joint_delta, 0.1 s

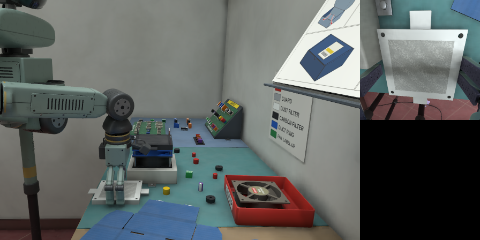R joints 107 105 -82 139 -69 81 31, 481 -155 11, 0 11 -99, 0 -99 -11, 120. Torso joints 567. Base. Camera 592 -880 366, 7 98 -21, 100 -6 3

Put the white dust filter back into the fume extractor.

R490509501512491496517500 B500500500
